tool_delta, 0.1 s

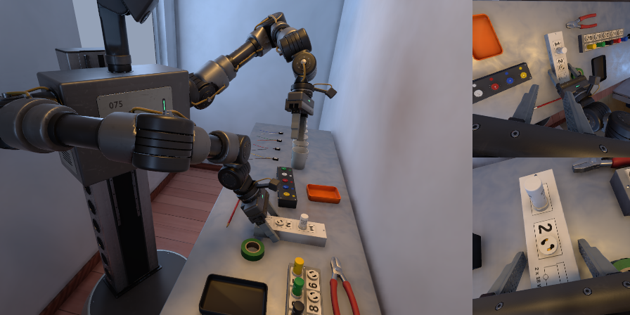R 139 520 595, 61 79 -12, -18 0 -98, 82. L 200 289 738, -6 89 -46, -57 -41 -72, 40. Base. Camera 1340, 2 45 89, 100 -5 0

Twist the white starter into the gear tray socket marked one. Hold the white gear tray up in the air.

R500500499500500500503 L500500500 B500500500
